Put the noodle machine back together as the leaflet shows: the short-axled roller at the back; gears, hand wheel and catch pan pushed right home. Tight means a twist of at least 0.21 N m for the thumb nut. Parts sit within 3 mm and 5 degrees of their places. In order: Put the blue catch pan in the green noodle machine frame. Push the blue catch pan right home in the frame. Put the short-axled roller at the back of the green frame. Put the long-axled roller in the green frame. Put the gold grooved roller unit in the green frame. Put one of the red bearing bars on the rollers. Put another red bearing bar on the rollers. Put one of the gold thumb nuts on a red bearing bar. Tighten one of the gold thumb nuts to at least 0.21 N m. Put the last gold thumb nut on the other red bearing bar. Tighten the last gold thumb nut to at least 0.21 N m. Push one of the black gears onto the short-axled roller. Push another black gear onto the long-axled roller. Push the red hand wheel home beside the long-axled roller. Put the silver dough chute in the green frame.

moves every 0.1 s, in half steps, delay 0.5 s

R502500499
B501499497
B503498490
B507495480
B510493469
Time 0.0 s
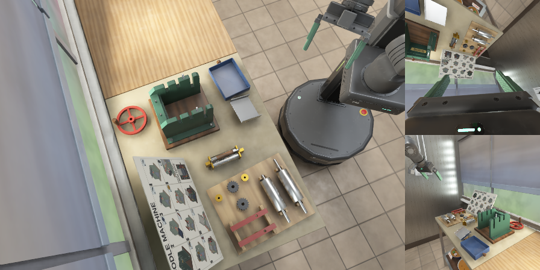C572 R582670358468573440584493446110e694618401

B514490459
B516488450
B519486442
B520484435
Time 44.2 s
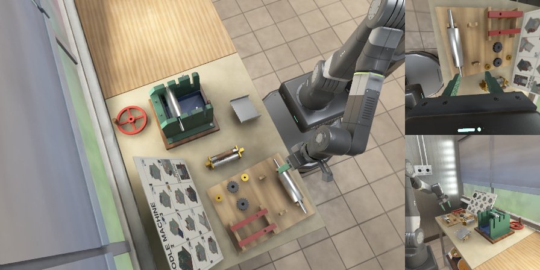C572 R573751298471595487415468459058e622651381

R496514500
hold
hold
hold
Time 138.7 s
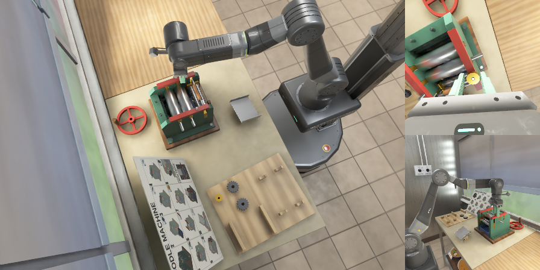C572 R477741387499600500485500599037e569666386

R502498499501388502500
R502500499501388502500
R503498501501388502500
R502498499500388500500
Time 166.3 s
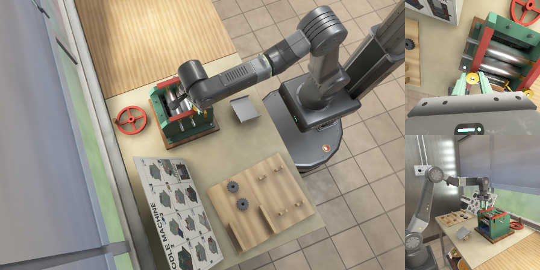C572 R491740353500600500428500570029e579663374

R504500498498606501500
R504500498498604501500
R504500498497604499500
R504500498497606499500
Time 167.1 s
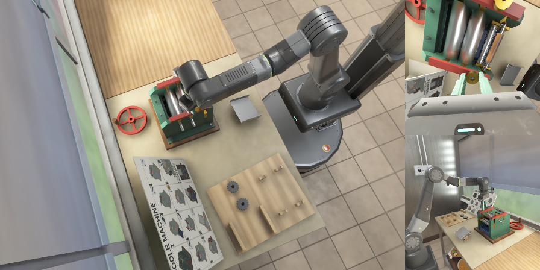C572 R491740353500600501576500565029e579663374

R501500497498604501500
R501500497498598501510
R501500497498562501508
hold
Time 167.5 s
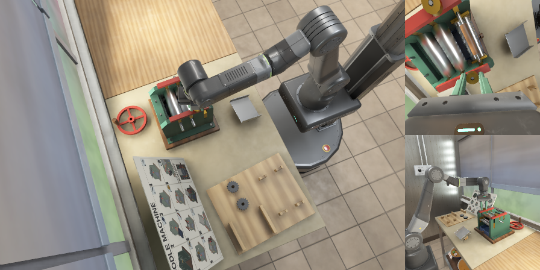C572 R491740353500600500600500501029e579663374

R501500497498504501500
hold
hold
R504498503501492502500
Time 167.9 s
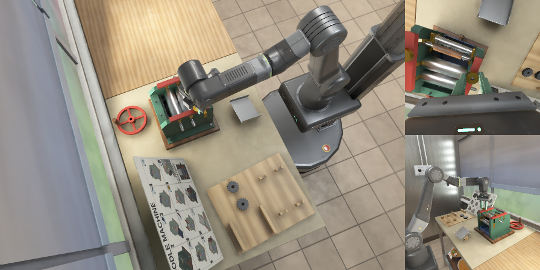C572 R491741353500600500573500432029e579663374

R503498501501456502500
R502498499500416500500
R500498500500398500500
R501498502500396500500
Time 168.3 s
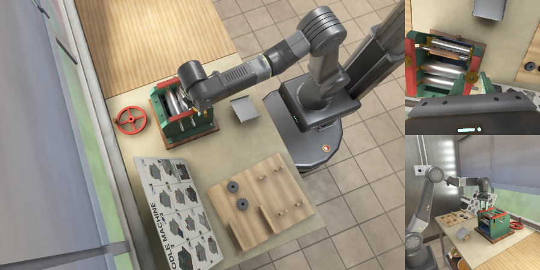C572 R491741352500600499565500424037e579663374

R503498501500396500500
R503498501500394500500
R503498501501394502500
R501498502501396502500
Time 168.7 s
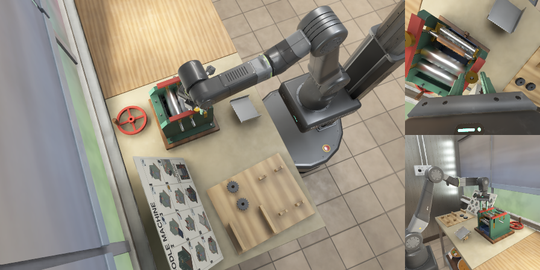C572 R491741352500600500590500457037e580663374

R503500501500396500500
R500500500500394500500
R502498499500394500500
R503498501501396502500
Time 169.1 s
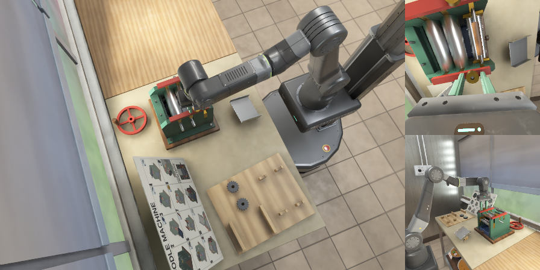C572 R491741352500600500594500534037e579663374

R503498501501396502500
R501498502502394499500
R500498500502394499500
R503500501500396500500
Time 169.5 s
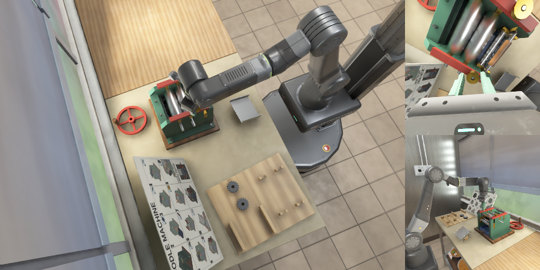C572 R491741352500600499543501590037e579663374

R503498501500396500500
R503498501501394502500
R502500499501394502500
R503498501500394500500
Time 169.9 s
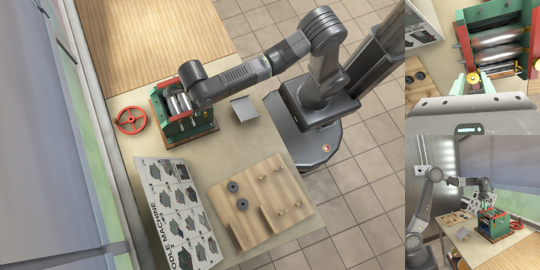C572 R491741352500600500466500594037e579663374

R501498502500396500500
R501500502500396500500
R503500501501394502500
R502498499501394502500
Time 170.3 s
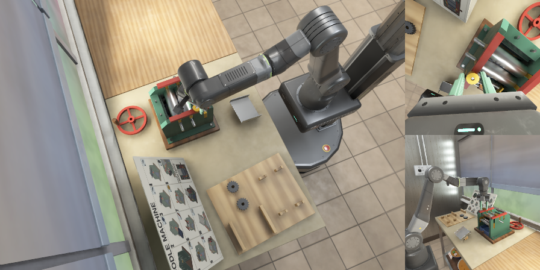C572 R491741352500600500410500543037e579663374

R502498499500396500500
R501498502500402500500
R501498502500438500500
R503498501
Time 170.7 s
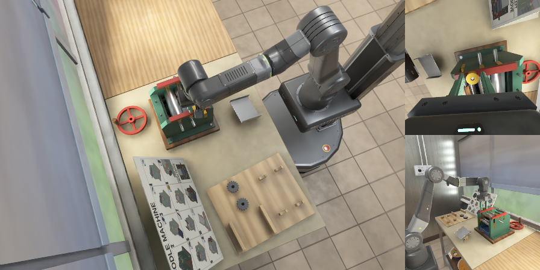C572 R491741352500600500406500466037e579663374

hold
R503498501500500500463
hold
hold
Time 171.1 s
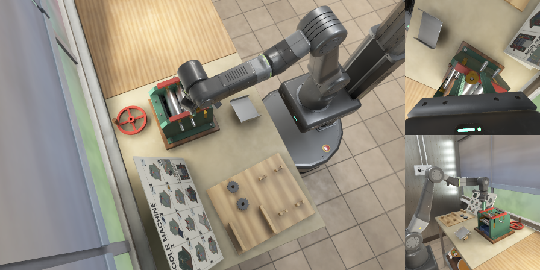C572 R491741352500600500452500412037e579663374

hold
hold
hold
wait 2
R500500500499544503500
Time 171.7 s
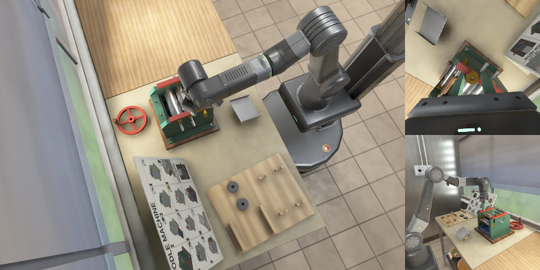C572 R491741352500600500455500410031e579663374

R500500500498588501500
R500500500500604500500
R502500499500604500500
R502500499500606500500
R502500499500606500500
R502500499498604501500
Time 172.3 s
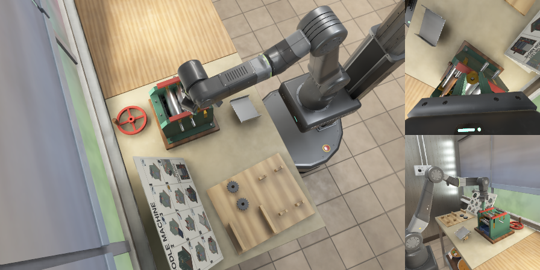C572 R491741353500600500445500417027e579663374

R503500501498604501500
R503500501500606500500
R503500501500606500500
R503500501498606501500
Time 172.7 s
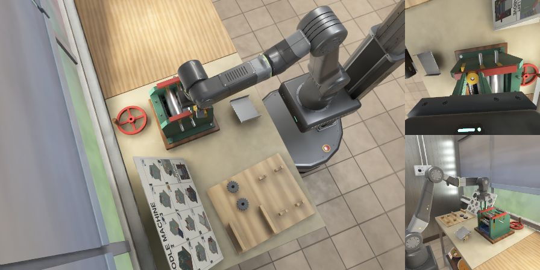C572 R491741352500600500402500480027e579663374

R503500501498606501500
R504500498500604500500
R504500498499604498500
R504500498497606499500
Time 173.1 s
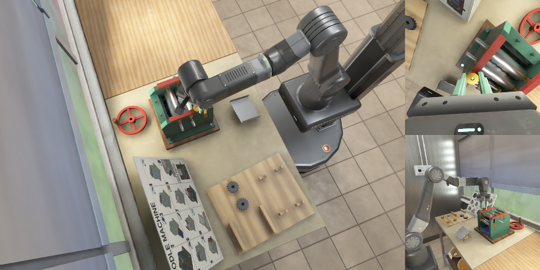C572 R491741352500600500411500546027e579663374

R504500498498606501500
R504500498498604501500
R504500498498604501500
R504500498498606501500
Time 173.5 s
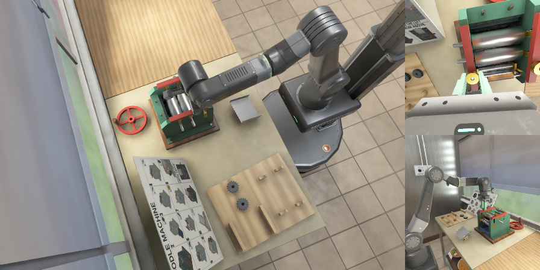C572 R491741353499600500479499598027e579663374

R504500498498606501500
R503500496498606501500
R503500496498604501500
R503500496498604501500
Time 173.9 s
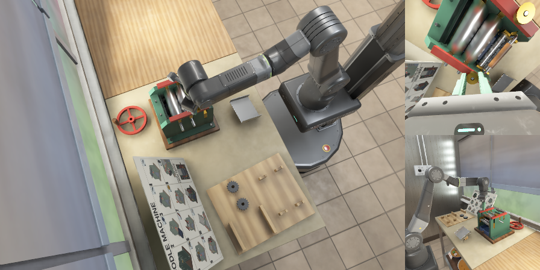C572 R491741353500600501546500589027e579663374

R503500496498606501500
R501500497498606501500
R501500497498598501510
R501500497499562503500
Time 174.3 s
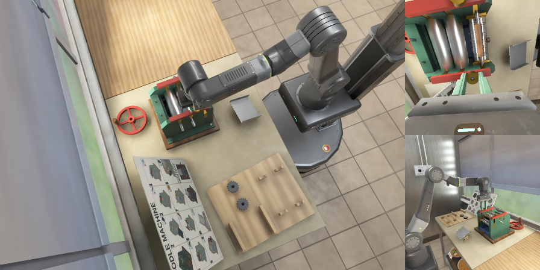C572 R491741353500600501598500520027e579663374

hold
hold
R503498501498492501500
R503498501498454501500
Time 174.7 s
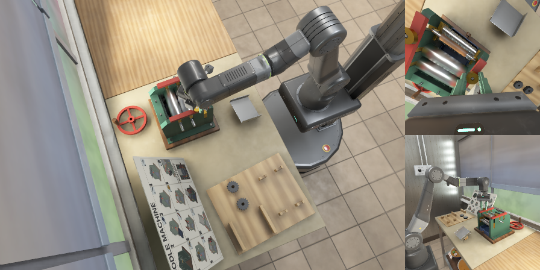C572 R491741353501600500584500445027e579663374

R501498502500412500500
R501498502500392500500
R502498499500388500500
R502498499501388502500
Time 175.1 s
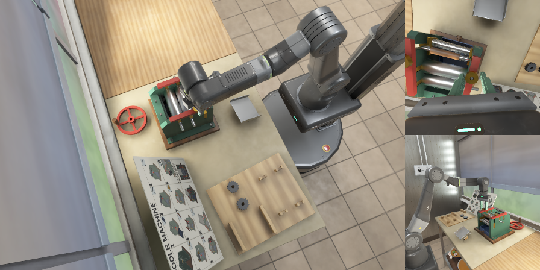C572 R491741352500600500566500425037e579663374

R503498501501388502500
R503498501500388500500
R501498502500388500500
R501500502500388500500
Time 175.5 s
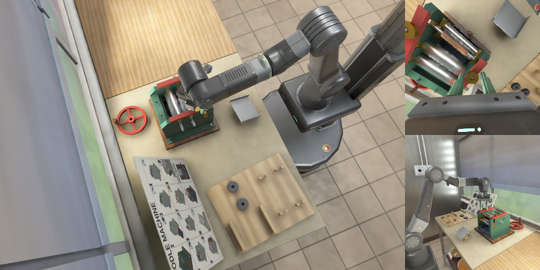C572 R491741352500600500591500460037e579663374

R503500501500388500500
R502498499501388502500
R502498499501388502500
R503498501502388499500
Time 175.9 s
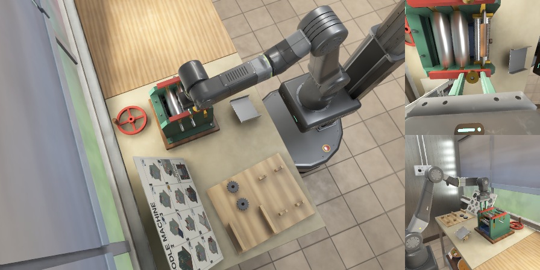C572 R491741352500600500587501550037e580663374

R501500502502388499500
R500500500500388500500
R503498501500388500500
R503498501501388502500
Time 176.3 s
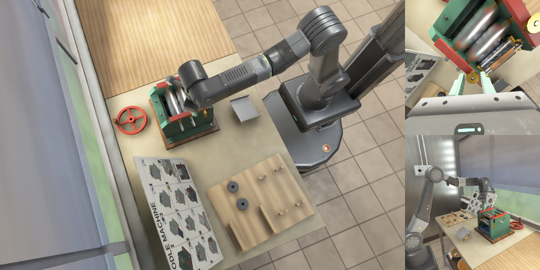C572 R491741352500600499521501598037e580663374

R503498501501388502500
R503498501500388500500
R500498500500388500500
R500500500500388500500
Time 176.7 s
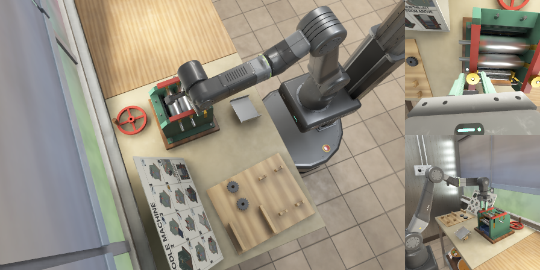C572 R491741352500600500450500587037e579663374

R503500501501388502500
R503498501501388502500
R503498501500388500500
R500498500500388500500
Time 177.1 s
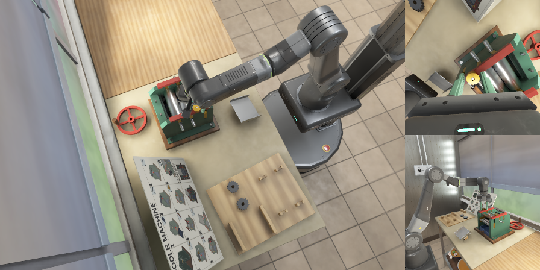C572 R491741352500600500401500511037e579663374

R501498502500396500500
R503498501500434500500
hold
hold
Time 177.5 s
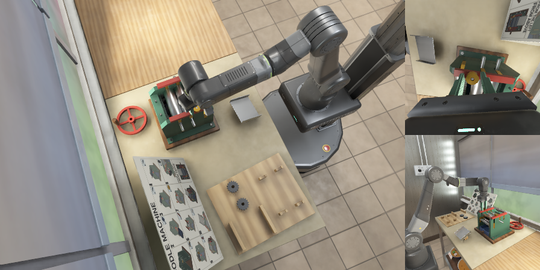C572 R491741352500600500426500433037e580663374

R503498501501500502463
hold
hold
R500500500
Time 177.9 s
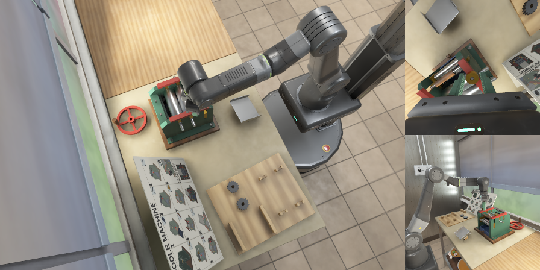C572 R491741352500600500483500401037e579663374

hold
hold
hold
hold
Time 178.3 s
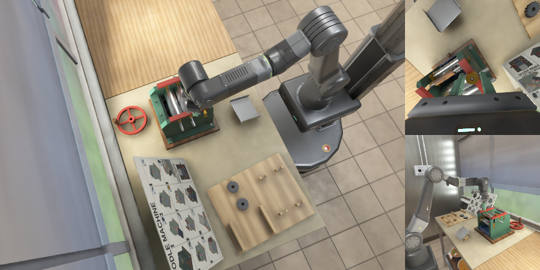C572 R491741352500600500487500401037e580663374

R502500499498546501500
R502500499498594501500
R502500499497612499500
R502500499498612501500
R502500499498612501500
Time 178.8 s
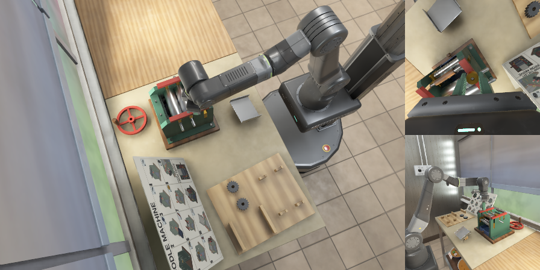C572 R491741353500600500487500401027e579663374

R502500499498612501500
R502500499498612501500
R502500499498612501500
R502500499498612501500
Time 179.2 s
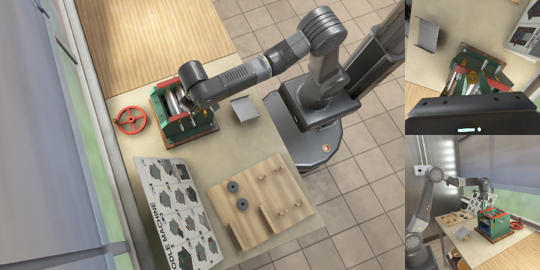C572 R491741353500600500430500429027e579663374

R502500499498612501500
R503500501498612501500
R503500501498612501500
R502500499498612501500
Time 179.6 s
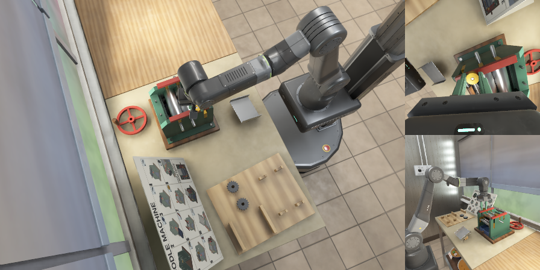C572 R491741352500600500400500504027e579663374

R504500498498612501500
R504500498498612501500
R504500498498612501500
R504500498498612501500
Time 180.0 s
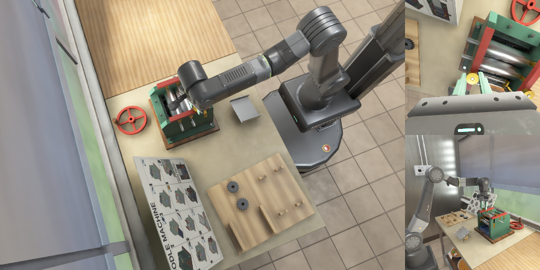C572 R491741353500600500436500577027e579663374

R504500498498612501500
R504500498498612501500
R504500498498612501500
R504500498498612501500
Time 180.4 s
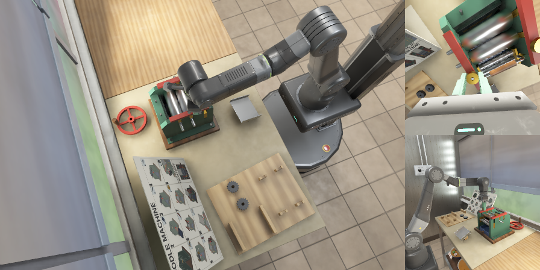C572 R491741353500600500514500599027e579663374

R503500496498612501500
R503500496498612501500
R503500496498612501500
R501500497498612501500
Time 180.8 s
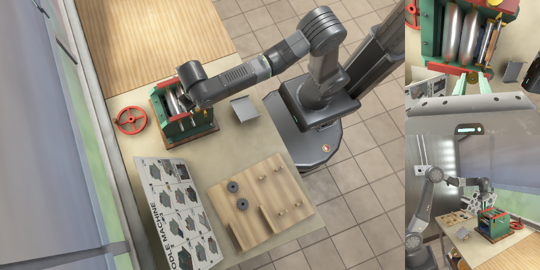C572 R491741353500600500583500556027e579663374

R501500497498604501510
R501500497498566501500
hold
hold
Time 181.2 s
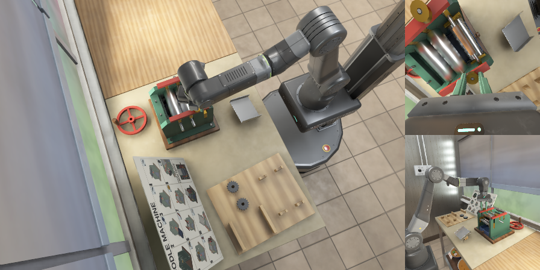C572 R491741353500600500597500476027e579663374

hold
hold
R503498501501492502500
R503498501501454502500
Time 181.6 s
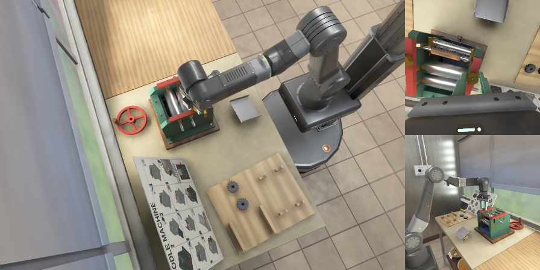C572 R491741353500600500566500425027e579663374

R503498501500412500500
R501498502500392500500
R500498500500388500500
R502498499500388500500
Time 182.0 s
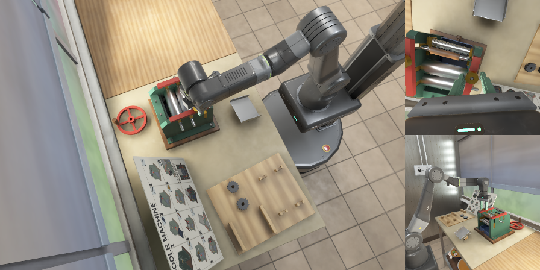C572 R491741352500600500567500425037e579663374

R503498501500388500500
R503498501500388500500
R501498502500388500500
R500500500500388500500
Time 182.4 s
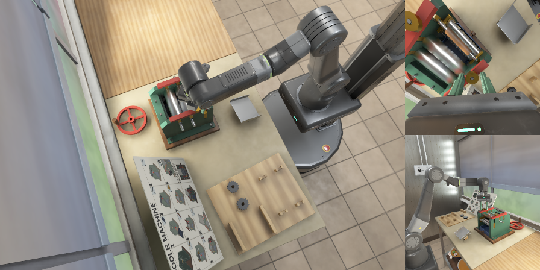C572 R491741352500600500598500480037e579663374

R503500501500388500500
R503498501501388502500
R503498501501388502500
R502498499500388500500
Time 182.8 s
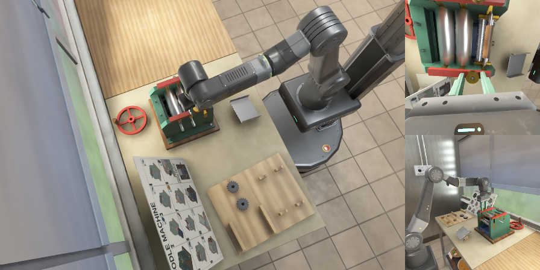C572 R491741352500600500580500559037e579663374

R500498500500388500500
R501498502500388500500
R503500501501388502500
R503500501501388502500
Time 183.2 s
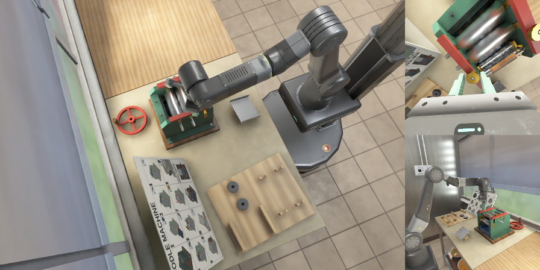C572 R491741352499600500510500600037e579663374

R503498501501388502500
R501498502502388499500
R500498500502388499500
R502498499500388500500
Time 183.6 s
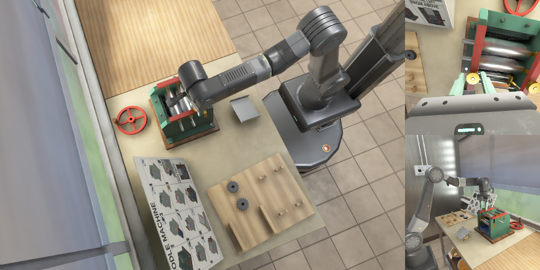C572 R491741352500600499433500574037e579663374

R503498501501388502500
R503498501501388502500
R502500499500388500500
R501500502500388500500
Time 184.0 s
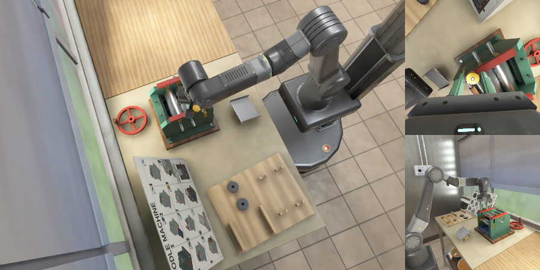C572 R491741352500600500400500500037e579663374

R501498502500396500500
R503498501500436500500
R502498499500476500500
hold
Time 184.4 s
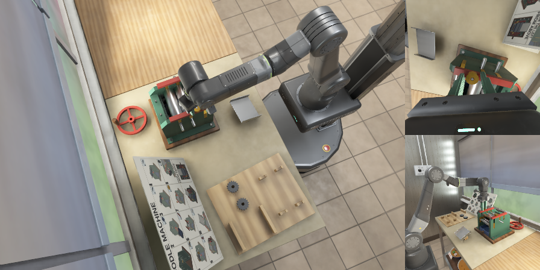C572 R491741352500600500433500425037e579663374

R503498501500500500463
hold
hold
hold
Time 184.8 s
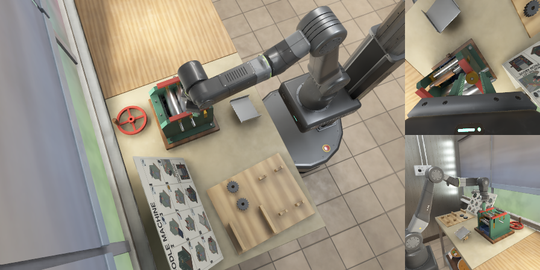C572 R491741352500600500486500401037e579663374

hold
hold
hold
hold
R500500500498546501500
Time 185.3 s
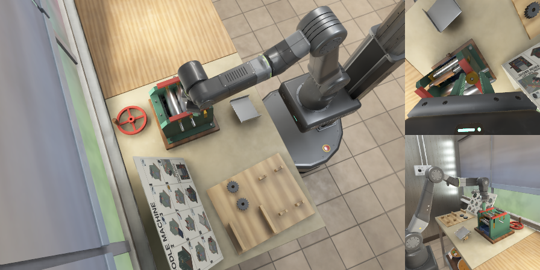C572 R491741353500600500488500401028e579663374

R500500500498590501500
R500500500498606501500
R502500499498608501500
R502500499498608501500
R502500499498606501500
R502500499498606501500
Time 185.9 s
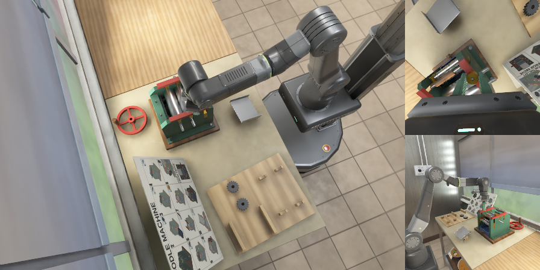C572 R491741353500600500475500403027e579663374

R502500499498608501500
R502500499500608500500
R503500501500608500500
R503500501500608500500
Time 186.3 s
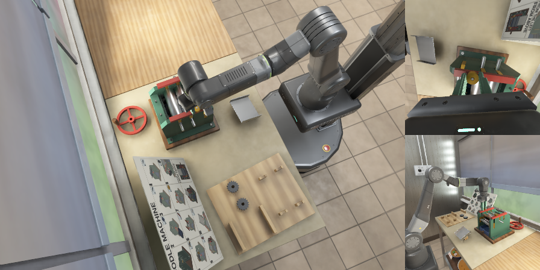C572 R491741352500600500413500450027e579663374

R503500501500606500500
R503500501500606500500
R504500498500608500500
R504500498500608500500
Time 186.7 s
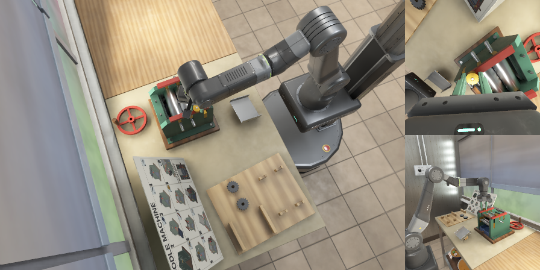C572 R491741352500600500402500518027e579663374

R504500498498608501500
R504500498498608501500
R504500498498606501500
R504500498498606501500
